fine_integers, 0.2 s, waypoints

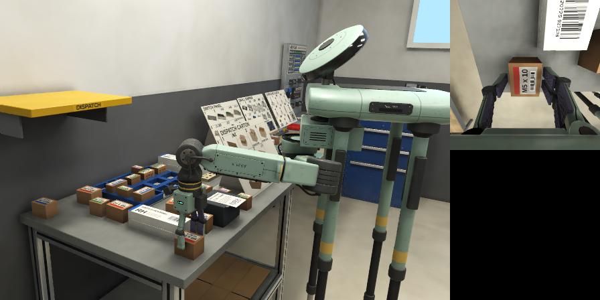R 516 431 50, 0 0 -100, -33 -95 0, 66. Base. Camera 265 1305 553, 17 -95 -26, -98 -19 4
51638,43084,4960,30981,-5189,-30,6555,0,0,0

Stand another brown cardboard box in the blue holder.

51659,43029,4777,30990,-5199,-14,4538,-11,-8,0
